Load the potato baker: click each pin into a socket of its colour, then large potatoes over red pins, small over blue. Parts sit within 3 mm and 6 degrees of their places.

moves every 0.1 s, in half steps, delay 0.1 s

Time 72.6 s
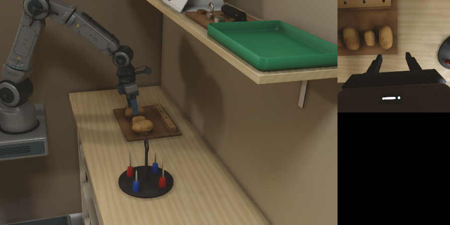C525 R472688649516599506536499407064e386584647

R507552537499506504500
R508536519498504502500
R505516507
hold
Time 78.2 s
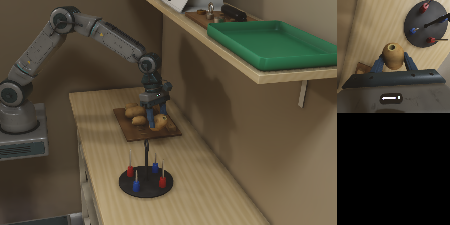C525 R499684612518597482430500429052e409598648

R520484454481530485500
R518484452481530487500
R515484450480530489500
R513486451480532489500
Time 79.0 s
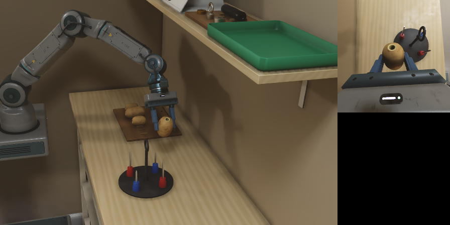C525 R505678591519584448406500466052e417605657

R504488446477530494500
R500490445477530496500
R498492443477530498500
R496494442475530498500
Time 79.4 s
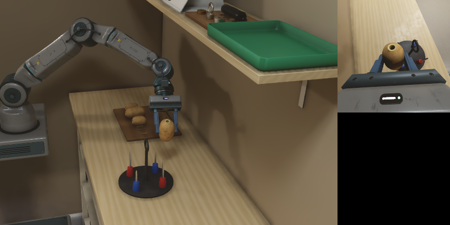C525 R506676580508573432401500488052e425614660

R493496440476530500500
R491500439476528502500
R489504439476528502500
R491516453478526502500
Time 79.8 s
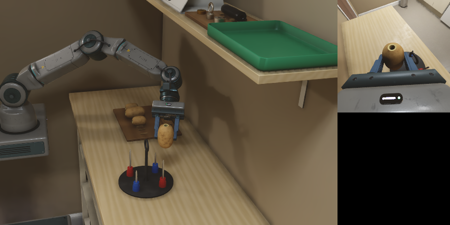C525 R505675567492561421400500509052e434626658

R494524469482520503500
R497518484490510502500
R497504492496504501500
hold
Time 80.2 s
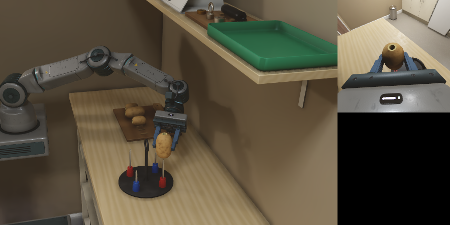C525 R504679560480550416403500523052e440639653

hold
R500508502
R500514500
R500518500
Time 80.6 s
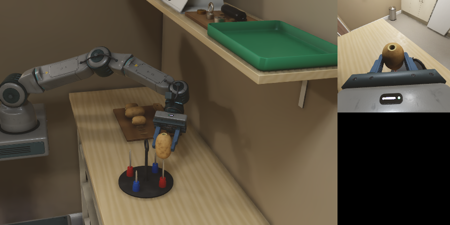C525 R503679560479550416403500524052e440639653

R500520500
R498526500
R500532500
R500542500
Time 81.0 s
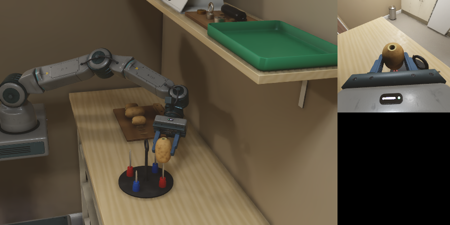C525 R503684560479550416403500524052e441641654

R500552500
R498556500
R498554500
R498540498
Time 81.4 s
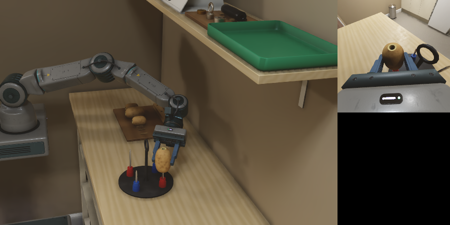C525 R504694560480550416403500524052e442646654

R500522498
R500508498
hold
hold
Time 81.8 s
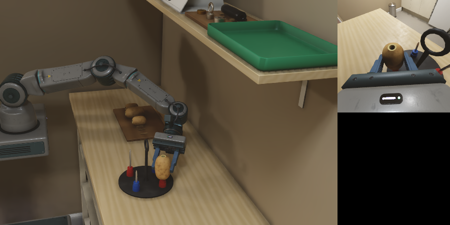C525 R504700560480550416403500524052e443649654

R500502500
R500502502
hold
R502502502500500500512
hold
